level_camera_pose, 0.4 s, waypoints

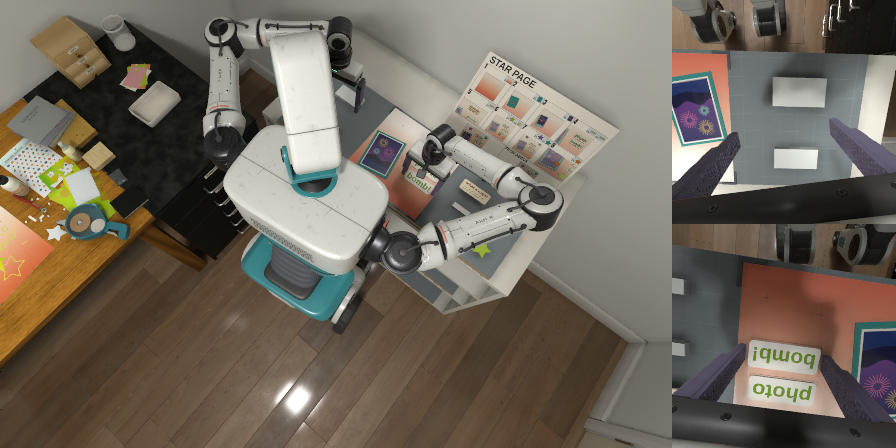R 286 1119 523, 0 100 0, -77 0 64, 107. L 17 1000 751, 0 100 0, -87 0 49, 128. Base. Camera 1152, 1 95 32, 100 -1 0
R572780381500600500423500564107 L504750438500600500413500549128 B500500500

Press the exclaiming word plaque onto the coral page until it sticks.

R572778381500600500423500564114
